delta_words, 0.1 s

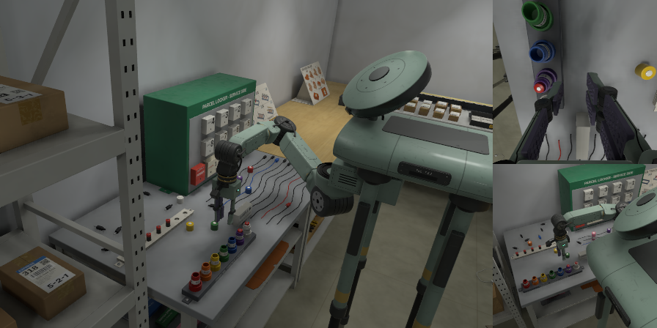R -16 747 1116, 1 100 0, -88 1 48, 31. Base. Camera 857, 3 43 90, 100 -8 0

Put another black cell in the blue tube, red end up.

R left 51 down 1 away 16 tipaway 0 B500500500
